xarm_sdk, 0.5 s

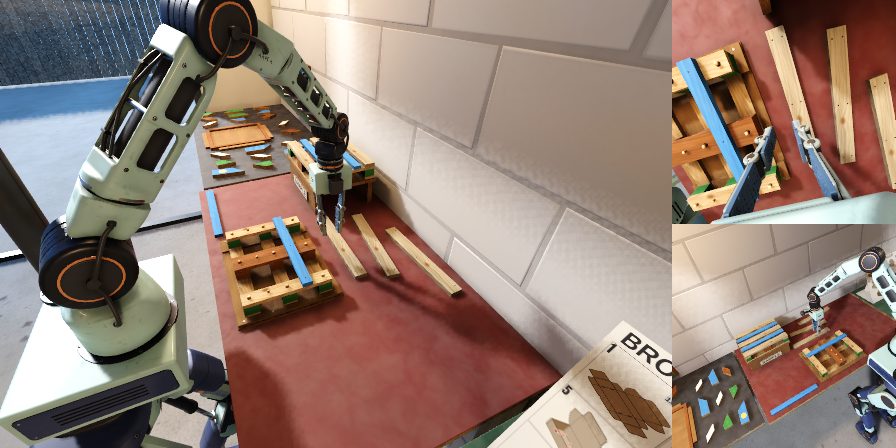R 483 222 101, -1 0 -100, 100 -5 -1, 32. Base. Camera 219 -451 630, 31 75 -59, 92 -39 -1
arm.set_servo_cartesian([483.0, 222.0, 101.4, -179.3, -0.2, 87.0])
arm.set_gripper_position(196)
base.move(0.0, 0.0, 0.0)

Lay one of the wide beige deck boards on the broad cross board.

arm.set_servo_cartesian([599.1, 198.5, 93.1, -179.7, -0.2, 84.5])
arm.set_gripper_position(344)
base.move(0.0, 0.2, 0.0)
